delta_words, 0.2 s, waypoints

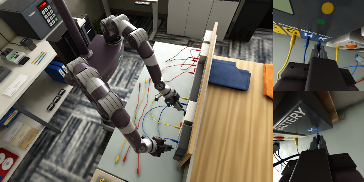R 77 949 212, 71 69 9, -32 44 -84, 11. L 171 909 443, 55 76 -36, -36 -18 -92, 11. Base. Camera 1031, -10 84 54, 99 12 0

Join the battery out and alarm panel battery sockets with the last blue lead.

R right 7 near 2 tipaway 0 close 11 L right 7 up 1 near 2 tipaway 0 close 11
